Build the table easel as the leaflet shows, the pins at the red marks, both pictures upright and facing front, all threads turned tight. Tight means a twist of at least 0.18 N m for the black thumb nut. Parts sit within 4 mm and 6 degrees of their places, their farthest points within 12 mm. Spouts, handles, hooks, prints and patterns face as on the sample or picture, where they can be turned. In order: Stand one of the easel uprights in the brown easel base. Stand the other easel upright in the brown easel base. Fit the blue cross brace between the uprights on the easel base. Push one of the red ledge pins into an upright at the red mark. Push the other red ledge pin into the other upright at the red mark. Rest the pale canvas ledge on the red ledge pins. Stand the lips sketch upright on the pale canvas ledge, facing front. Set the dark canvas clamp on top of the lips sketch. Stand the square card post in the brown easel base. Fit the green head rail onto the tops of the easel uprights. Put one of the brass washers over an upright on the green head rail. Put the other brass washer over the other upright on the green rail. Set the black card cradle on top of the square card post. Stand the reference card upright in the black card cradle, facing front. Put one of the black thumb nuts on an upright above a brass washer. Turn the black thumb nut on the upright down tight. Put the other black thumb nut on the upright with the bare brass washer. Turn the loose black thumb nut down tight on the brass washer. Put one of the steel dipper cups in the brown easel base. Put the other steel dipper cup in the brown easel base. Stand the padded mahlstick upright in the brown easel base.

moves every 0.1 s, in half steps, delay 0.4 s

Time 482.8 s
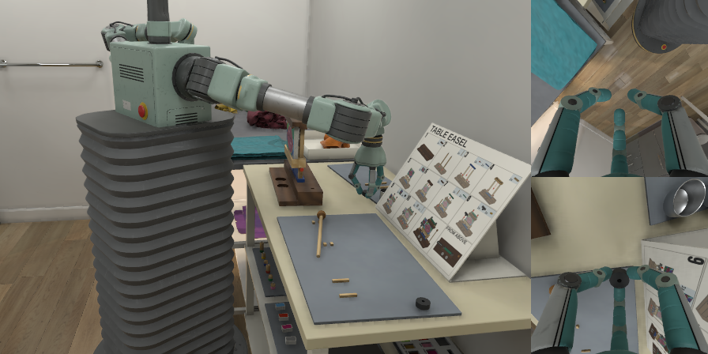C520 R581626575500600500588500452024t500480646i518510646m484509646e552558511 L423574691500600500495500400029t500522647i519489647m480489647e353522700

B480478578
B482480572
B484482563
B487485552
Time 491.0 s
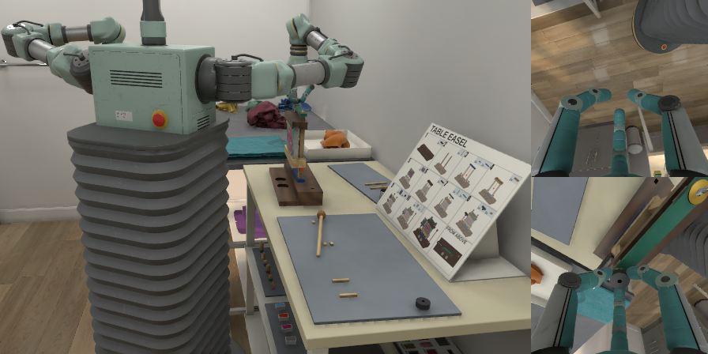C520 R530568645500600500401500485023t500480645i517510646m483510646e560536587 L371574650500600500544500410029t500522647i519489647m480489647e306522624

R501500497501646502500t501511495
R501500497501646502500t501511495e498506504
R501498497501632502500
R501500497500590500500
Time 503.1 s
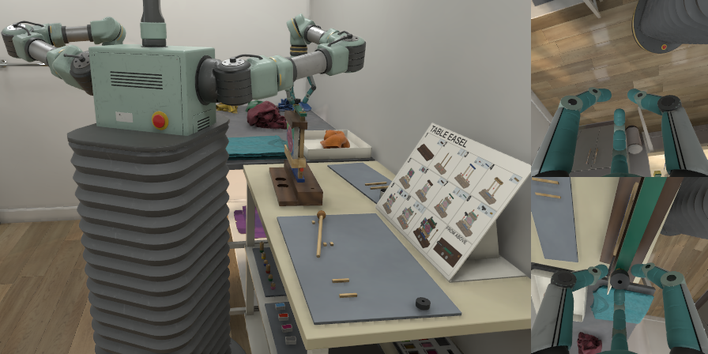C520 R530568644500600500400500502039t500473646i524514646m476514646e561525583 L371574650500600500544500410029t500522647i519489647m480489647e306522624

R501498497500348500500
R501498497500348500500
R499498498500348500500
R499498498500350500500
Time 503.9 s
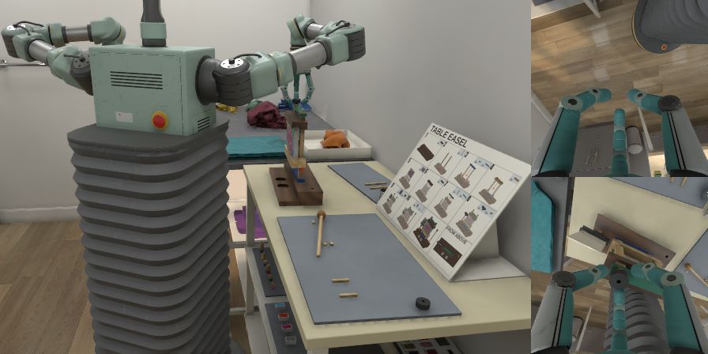C520 R530568644500600500510500401039t500473646i524514646m476514646e560517581 L371574650500600500544500410029t500522647i519489647m480489647e306522624

R501498497500348500500
R501498497500348500500
R501498497500348500500
R501498497500348500500
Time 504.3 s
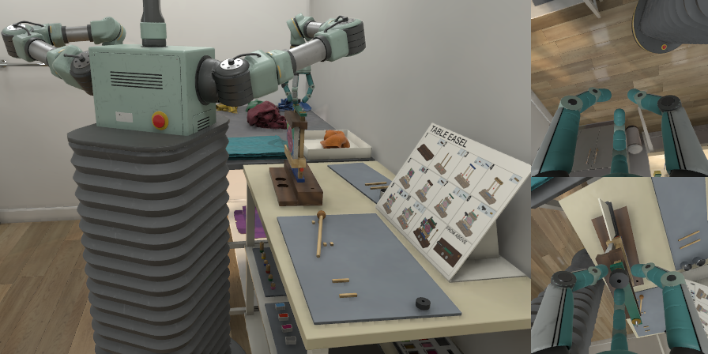C520 R530568644500600500581500442039t500473646i524514646m476514646e559513580 L371574650500600500544500410029t500522647i519489647m480489647e306522624

R501498497500350500500
R501498497500364500500
R500498496500406500500
R501496497500450500500
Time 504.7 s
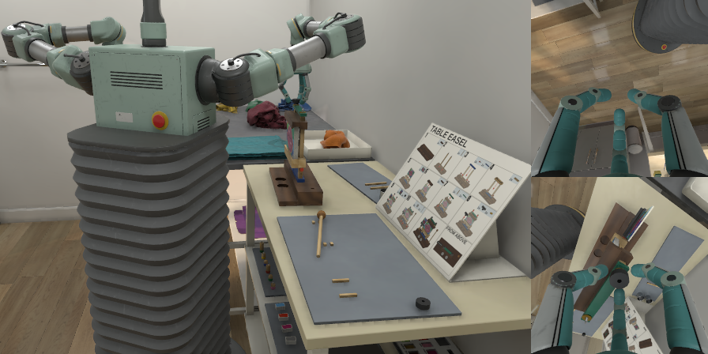C520 R530568644500600500597500522039t500473646i524514646m476514646e559511580 L371574650500600500544500410029t500522647i519489647m480489647e306522624

R501498497
R501498497
hold
hold
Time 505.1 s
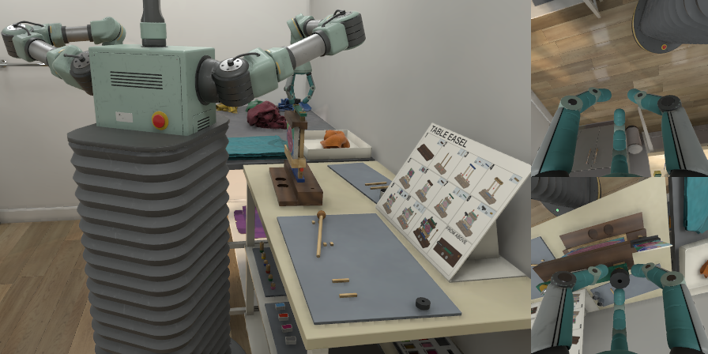C520 R530568644500600500560500580039t500473646i524514646m476514646e558509579 L371574650500600500544500410029t500522647i519489647m480489647e306522624

hold
hold
hold
R501500497
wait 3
Ri499500500m501500500
Rt500509500i492495500m508495500
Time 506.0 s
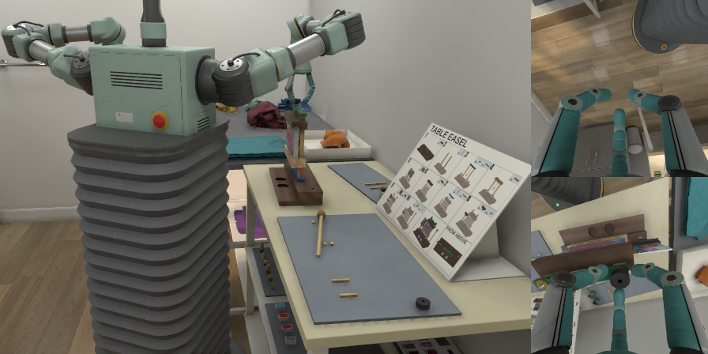C520 R530568644500600500557500582039t500473646i524514646m476514646e558509579 L371574650500600500544500410029t500522647i519489647m480489647e306522624

Rt500511500i490494500m510494500
Rt500508500i493496500m507496500
Rt500502499i496497498m504498498
Rt500506496i490494494m510495494
Rt500510494i485491491m514492491
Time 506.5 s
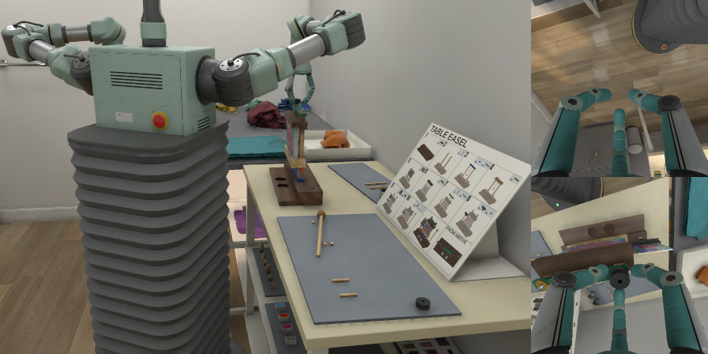C520 R530569644500600500557500582035t500475646i522513646m478513647e558509579 L371574650500600500544500410029t500522647i519489647m480489647e306522624

R501496497500532500500t500508496i489494494m510495494
R501496497500578500500t500506497i491495495m508496496
R501496497500622500500i492495496
R501496497501644502500t500506498i491495496
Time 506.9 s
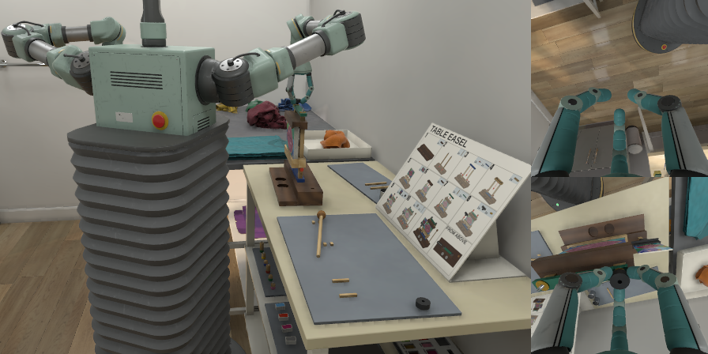C520 R530569644500600500557500582024t500480646i518510646m483509646e558509579 L371574650500600500544500410029t500522647i519489647m480489647e306522624

R501496497501650502500i490496496
R501496497500652500500
R501496497500652500500t500507497i489496495m508494496
R500496496500652500500
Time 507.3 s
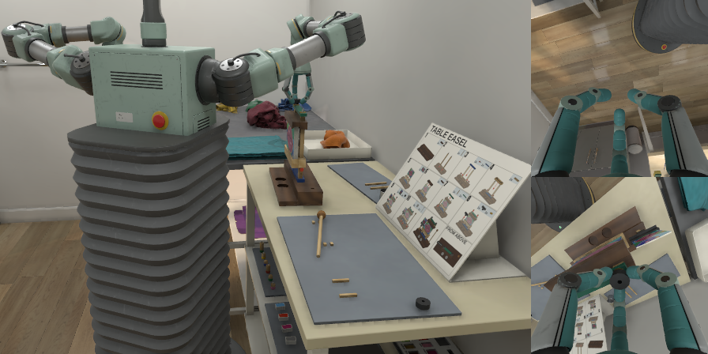C520 R530569644500600500586500551024t500480645i518509646m483510645e558510580 L371574650500600500544500410029t500522647i519489647m480489647e306522624

R500496496502652499500t500508496i487494494m510493495
R500496496500652500500t500509496
R501496497500652500500i486493493m511492494e503524512
R499496498500652500500
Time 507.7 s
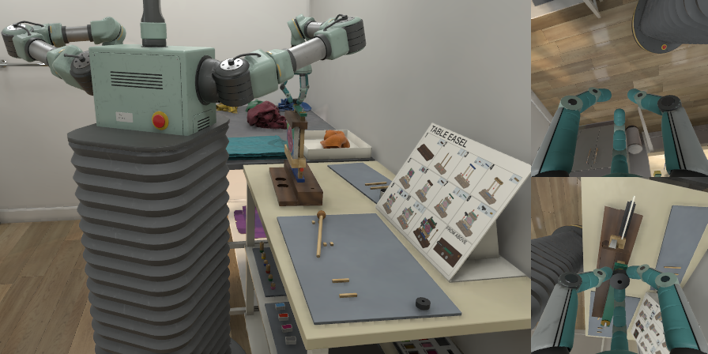C520 R530569645500600500595500469024t500480646i518509646m483510646e559512580 L371574650500600500544500410029t500522647i519489647m480489647e306522624

R499496498500652500500t500508496i488495494m509493495
R501496497500652500500t500509496i486494493m511492494
R500498496500652500500
R501496497500652500500
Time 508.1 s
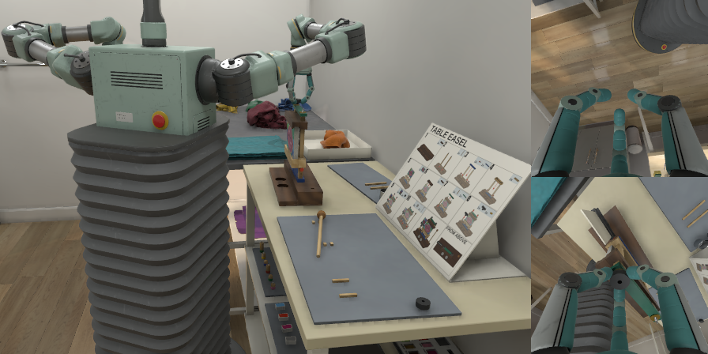C520 R530569644500600500540500408023t500480645i518509646m483510645e560515580 L371574650500600500544500410029t500522647i519489647m480489647e306522624

R500496496500650500500
R501496497500650500500
R501496497500652500500
R501496497500652500500
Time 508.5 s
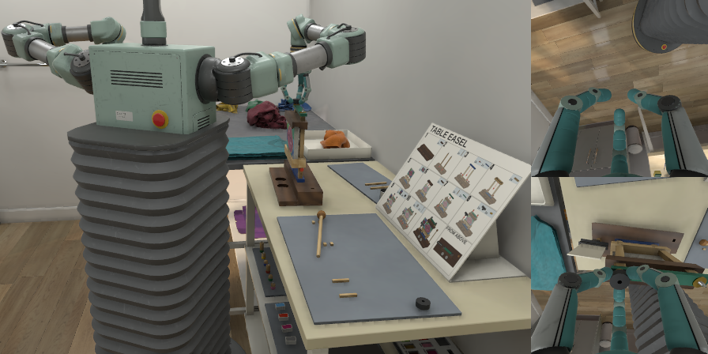C520 R530569644500600500458500409023t500480645i518510646m483509645e561519581 L371574650500600500544500410029t500522647i519489647m480489647e306522624

R501496497500652500500
R499496498500652500500
R498496497500652500500
R498496497500652500500
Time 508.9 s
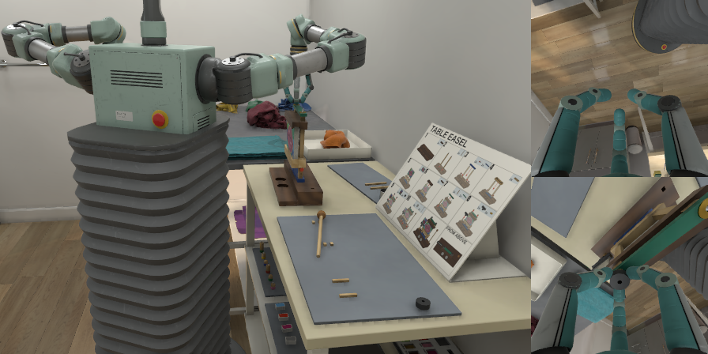C520 R530569644500600500404500471023t500480645i517510646m483509645e561522582 L371574650500600500544500410029t500522647i519489647m480489647e306522624

R500498496500652500500
R501498497501650502500
R501498497501650502500
R501496497500650500500
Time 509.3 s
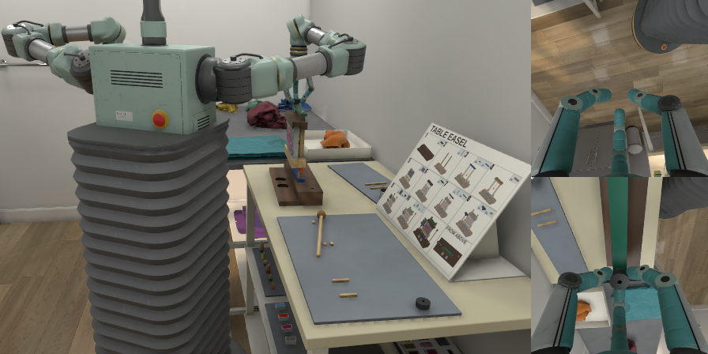C520 R530569644500600500415500553023t500480645i517510646m483509645e561526583 L371574650500600500544500410029t500522647i519489647m480489647e306522624

R501496497500618500500t500508496i488494494m509493495
R501496497500572500500t500509496i487493493m511492494
Ri487493494m510493495
R500496496500508500500t500506498i491496496m507495497
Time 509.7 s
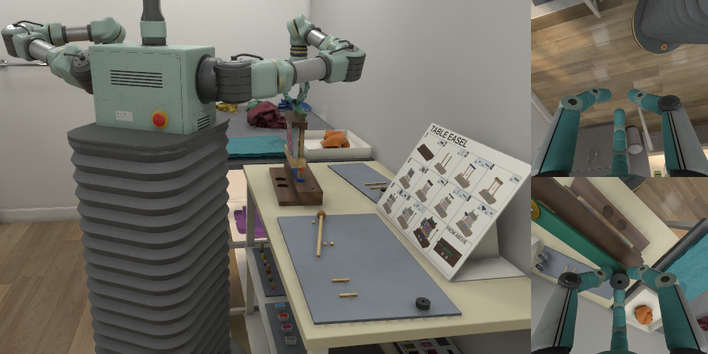C520 R530569644500600500483500599023t500480645i517510646m483509645e561531585 L371574650500600500544500410029t500522647i519489647m480489647e306522624

hold
hold
Rt500504498i494497497m505497498
Rt500501499i499499499m501499499
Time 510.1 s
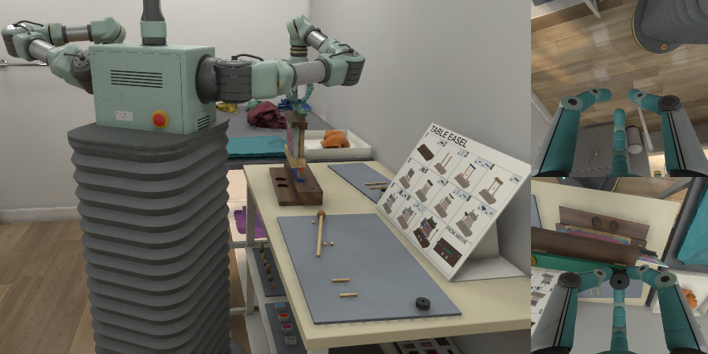C520 R530569644500600500525500597023t500480645i518509646m483509646e561534586 L371574650500600500544500410029t500522647i519489647m480489647e306522624

Rt500499500i501500500m499500500
Rt500498500i502501500m498501500
Rt500497500i502502500m497502500
Rt500496500i503502500m496502500
Ri503502500m496502500
Rt500497500i503502500m497502500
R501498497500486500500
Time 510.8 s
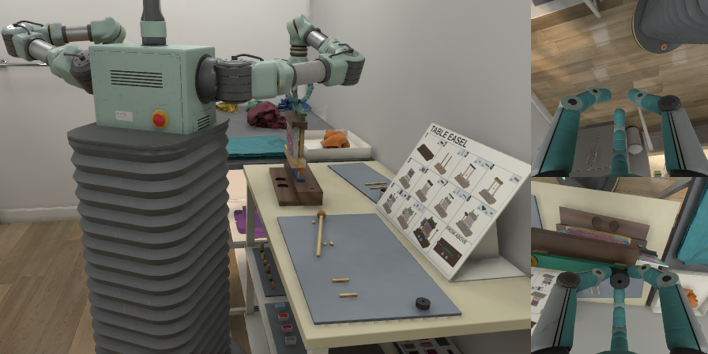C520 R530569644500600500525500597028t500478646i520511646m481510646e561534586 L371574650500600500544500410029t500522647i519489647m480489647e306522624

R501498497500444500500t500498501e498494501
R501498497500398500500
R501498497500366500500
R501498497500352500500m499501501
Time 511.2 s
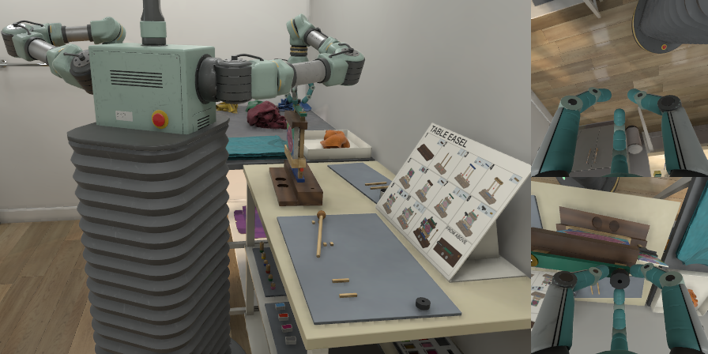C520 R530569644500600500525500597037t500474646i523513646m477513646e561534586 L371574650500600500544500410029t500522647i519489647m480489647e306522624

R499496498500350500500
R499498498500348500500
R499498498500350500500
R501498497501348502500
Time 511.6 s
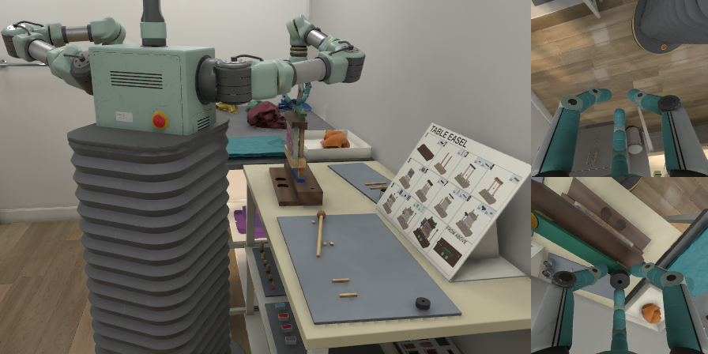C520 R530569644500600500472500596039t500472647i524513646m476513646e561532585 L371574650500600500544500410029t500522647i519489647m480489647e306522624

R501496497501348502500
R501498497500348500500
R501496497502350499500
R501498497502350499500
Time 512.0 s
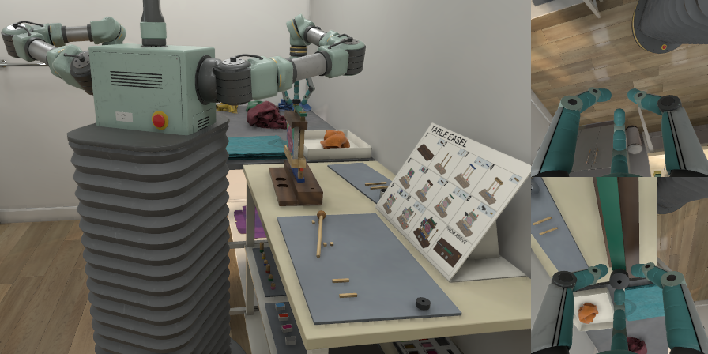C520 R530569645500600500410500543040t500472647i524513646m475514647e561527584 L371574650500600500544500410029t500522647i519489647m480489647e306522624

R500498496500348500500
R501498497500348500500
R501498497500348500500
R501496497500348500500
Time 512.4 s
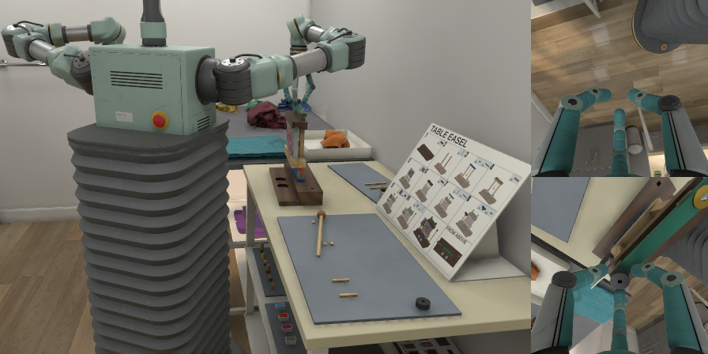C520 R530569645500600500408500461040t500472647i524513646m475514647e561522582 L371574650500600500544500410029t500522647i519489647m480489647e306522624

R501498497500348500500
R501498497500348500500
R501498497500350500500
R501498497500350500500
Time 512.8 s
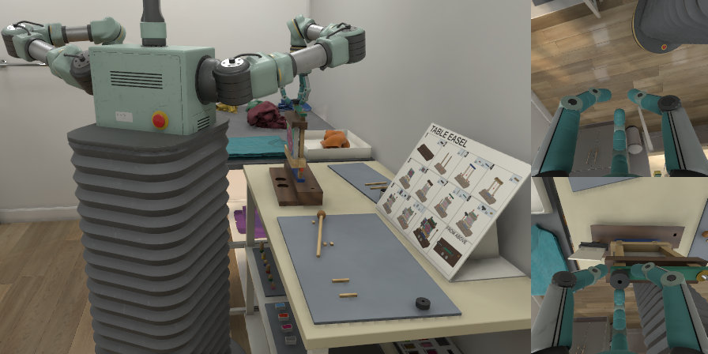C520 R530569644500600500469500405040t500472647i524513646m475514647e560518581 L371574650500600500544500410029t500522647i519489647m480489647e306522624

R501498497500348500500
R501496497500348500500
R501498497500348500500
R501496497500348500500
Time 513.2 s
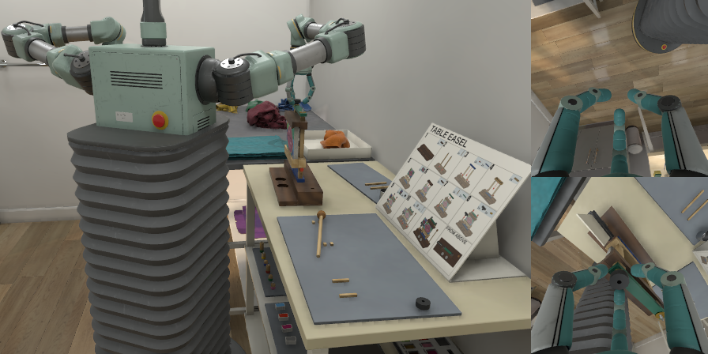C520 R530569644500600500550500414040t500472647i524513646m475514647e560515581 L371574650500600500544500410029t500522647i519489647m480489647e306522624

R500498496501348502500
R500498496500348500500
R501498497500348500500
R501498497500362500500
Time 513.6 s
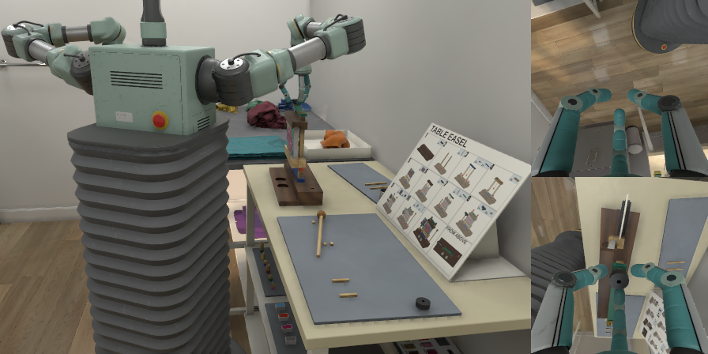C520 R530569644500600500598500481040t500472647i524513646m475514647e559512580 L371574650500600500544500410029t500522647i519489647m480489647e306522624

R501498497500406500500
R501496497500450500500
R501498497500484500500
hold
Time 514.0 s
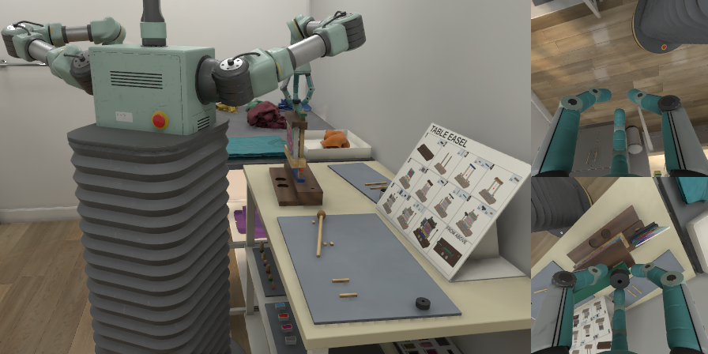C520 R530569644500600500579500561040t500472647i524513646m475514647e558510579 L371574650500600500544500410029t500522647i519489647m480489647e306522624

hold
Rt500502500i499500501m502499500
Rt500511500i492496501m510495500
Rt500512500i490494500m511494500
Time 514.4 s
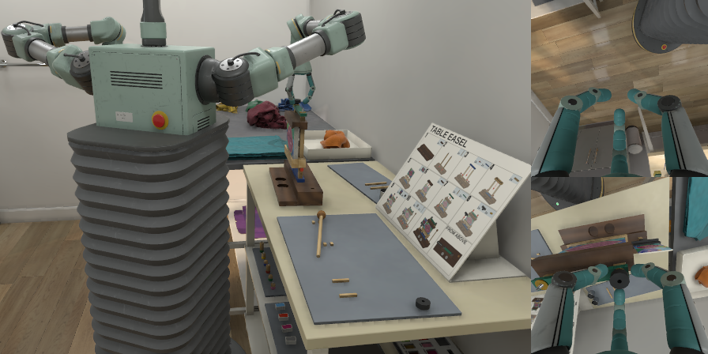C520 R530569644500600500556500583040t500472647i524513646m475514647e558509579 L371574650500600500544500410029t500522647i519489647m480489647e306522624

Rt500502499i497498499m503498499
Rt500504497i494496496m506496496
Rt500508495i488493493m512493493
R501496497500502500500t500512495i485492492m514492492
R501496497500534500500i486493493
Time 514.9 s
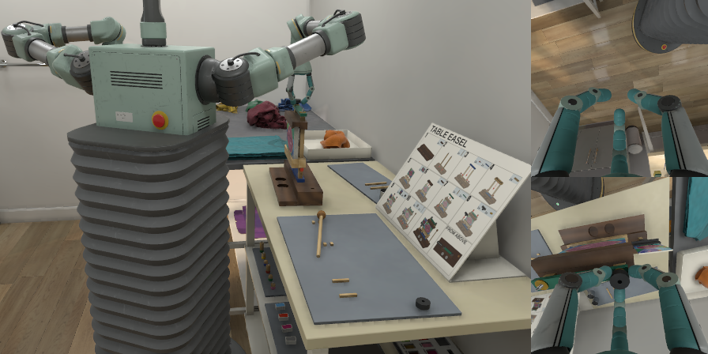C520 R530569644500600500557500582026t500480647i519511647m482511648e558509579 L371574650500600500544500410029t500522647i519489647m480489647e306522624

R501496497500580500500
R501496497500622500500t500510496
R501496497502644499500
R501496497502650499500i485493493
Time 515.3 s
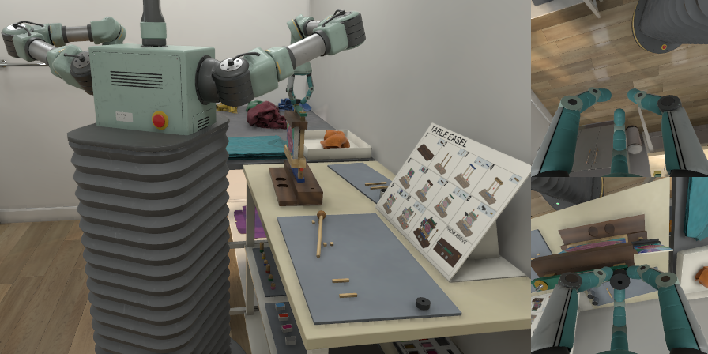C520 R530569644500600500557500582024t500481646i518510646m483510646e558509579 L371574650500600500544500410029t500522647i519489647m480489647e306522624

R500496496502652499500
R500496496501652502500
R500496496501652502500
R501496497500652500500
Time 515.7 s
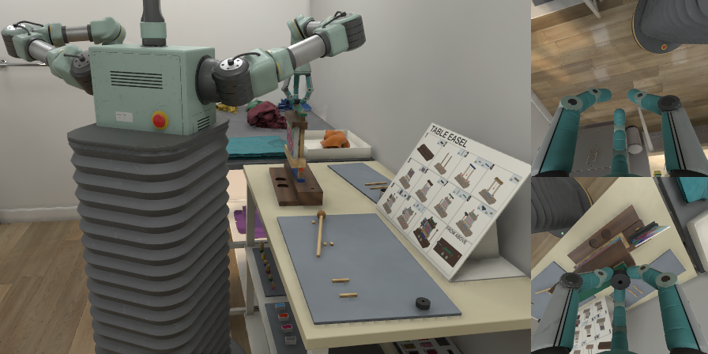C520 R530569644500600500591500542024t500481646i518510646m483510646e558510580 L371574650500600500544500410029t500522647i519489647m480489647e306522624

R499496498500652500500
R499496498500652500500
R499496498500652500500
R501496497500652500500
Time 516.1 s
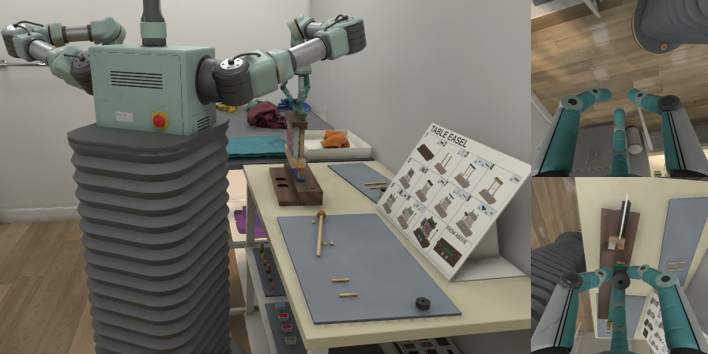C520 R530569644500600500592500460024t500481646i518510646m483510646e559513580 L371574650500600500544500410029t500522647i519489647m480489647e306522624

R500496496500652500500e502526511
R500496496500652500500
R500496496500652500500
R501496497500652500500
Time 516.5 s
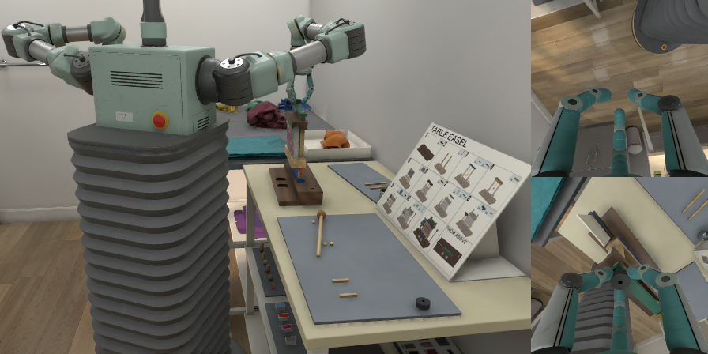C520 R530569645500600500531500405024t500481646i518510646m483510646e560515580 L371574650500600500544500410029t500522647i519489647m480489647e306522624

R501496497500652500500
R500496496500652500500
R500496496500650500500
R500496496500650500500
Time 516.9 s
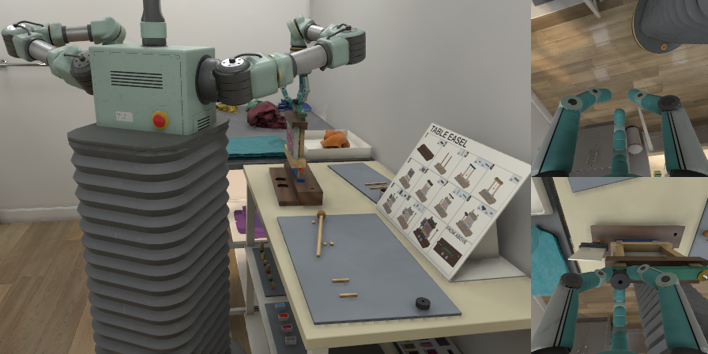C520 R530569645500600500449500414024t500481646i518510646m483510646e561519581 L371574650500600500544500410029t500522647i519489647m480489647e306522624

R501496497500652500500
R499496498501652502500
R499496498501652502500
R499496498501652502500
